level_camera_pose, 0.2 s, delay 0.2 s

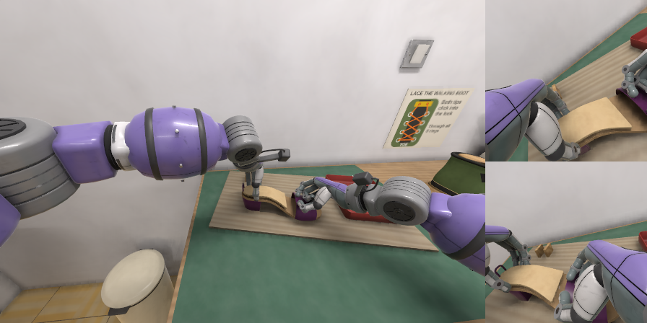R 152 313 359, -76 64 10, 13 -1 99, 10, tips 18 29 106, 18 65 108, 7 44 74, -10 40 66. L 43 297 390, 10 100 -1, -13 0 -99, 44, tips 14 -16 124, 21 -75 125, 4 -75 125, -12 -72 121. Base. Camera 368, 0 46 89, 100 0 0
R538578340424564510513499599010t500500500i500500500m500500500r500500500 L511574348510600499487500401044t500500500i500500500m500500500r500500500 B500500500

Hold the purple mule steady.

R538580340424564510513500599012i499503502 L511575348510600498487500401051t500504500i500496500m500496500r500496500
